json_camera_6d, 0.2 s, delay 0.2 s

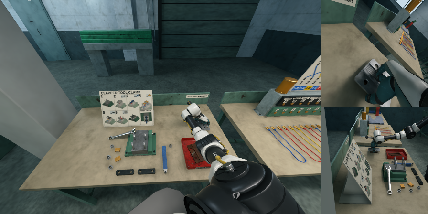R 323 141 903, -3 77 64, 97 -12 20, 58, tips 14 7 125, 21 42 63, 2 119 125, -15 115 118, -20 38 55. Base. Camera 1568, 0 -76 -65
{"arm": {"position": [0.323, 0.141, 0.903], "rotation": [-0.233, -0.631, 0.740, 0.972, -0.125, 0.199], "gripper": 0.058, "thumb": [0.014, 0.007, 0.125], "index": [0.021, 0.042, 0.063], "middle": [0.002, 0.119, 0.125], "ring": [-0.015, 0.115, 0.118], "little": [-0.020, 0.038, 0.055]}, "base": [0.000, 0.000, 0.000]}

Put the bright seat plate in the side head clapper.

{"arm": {"position": [0.292, 0.097, 0.868], "rotation": [-0.265, -0.621, 0.738, 0.964, -0.144, 0.225], "gripper": 0.043, "thumb": [0.010, 0.048, 0.118], "index": [0.021, 0.042, 0.063], "middle": [0.003, 0.099, 0.130], "ring": [-0.012, 0.097, 0.124], "little": [-0.020, 0.038, 0.054]}, "base": [0.000, 0.000, 0.000]}
